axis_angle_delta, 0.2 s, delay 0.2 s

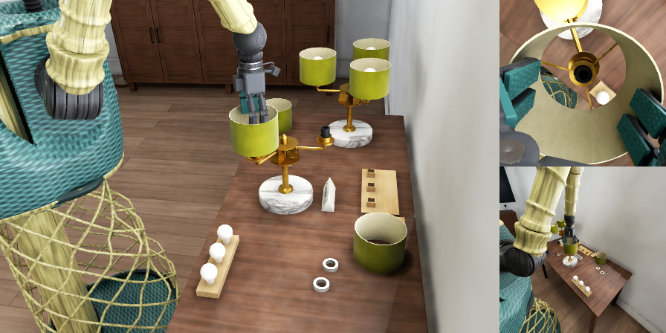R 510 -309 351, -2 1 -100, -25 -97 -1, 97. Base. Camera 0 -1370 937, 35 77 -53, 89 -46 -7

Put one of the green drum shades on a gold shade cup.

position: 0.0 0.0 -0.2; rotation: -0.25 -0.96 0.09 0.1; gripper: 9.8
base: 0.0 0.0 0.0
